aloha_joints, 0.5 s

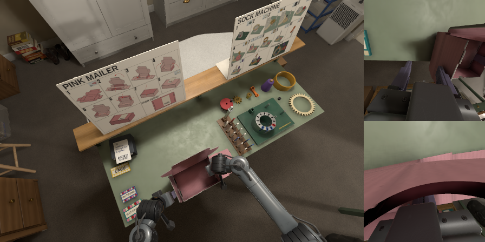R joints -1 22 -32 89 -49 -69 56, 310 -163 25, 2 -2 -100, 44 -90 3, 7. L joints -44 0 -26 117 17 -62 27, 176 65 97, 16 -22 -96, 43 -86 27, 60. Torso joints 716. Base. Head 0 68. Camera 217 0 943, 37 0 -93, 0 -100 0
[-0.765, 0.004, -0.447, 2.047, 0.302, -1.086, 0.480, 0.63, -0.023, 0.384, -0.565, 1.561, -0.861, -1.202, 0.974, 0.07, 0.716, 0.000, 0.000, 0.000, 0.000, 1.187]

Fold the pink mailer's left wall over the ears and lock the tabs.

[-0.417, 0.258, -0.934, 2.001, 0.984, -1.309, 0.415, 0.64, -0.021, 0.372, -0.536, 1.529, -0.897, -1.172, 0.968, 0.00, 0.716, 0.000, 0.000, 0.000, 0.002, 1.187]
